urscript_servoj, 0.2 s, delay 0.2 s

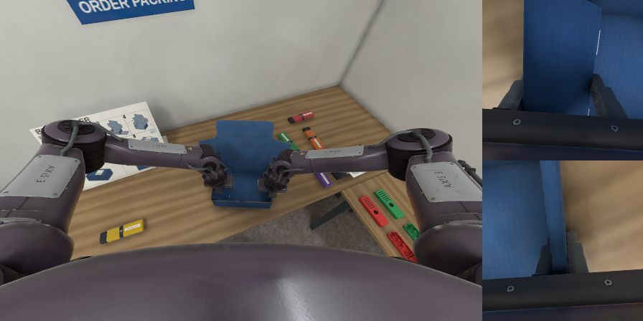R joints 71 29 -117 92 -47 -29 -29, 435 -123 19, 22 -1 -98, -5 -100 0, 9. L joints 73 25 -117 92 -49 -30 -29, 448 83 42, 26 -2 -97, -5 -100 1, 65. Torso joints 760. Base. Head 0 57. Camera 120 0 757, 54 0 -84, 0 -100 0
servoj([1.2311, 0.5072, -2.0456, 1.5971, -0.8204, -0.5047, -0.5050]) # right
rq_move(233) # right
servoj([1.2752, 0.4296, -2.0334, 1.6095, -0.8505, -0.5209, -0.5132]) # left
rq_move(104) # left
set_torso([0.760])
set_base([0.000, 0.000, 0.0000])
set_head([0.0011, 1.0016])

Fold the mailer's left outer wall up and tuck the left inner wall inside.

servoj([1.2062, 0.5005, -2.0725, 1.5761, -0.7526, -0.5458, -0.5324]) # right
rq_move(236) # right
servoj([1.2609, 0.4276, -2.0423, 1.5826, -0.8353, -0.5207, -0.5276]) # left
rq_move(149) # left
set_torso([0.758])
set_base([0.000, 0.000, 0.0003])
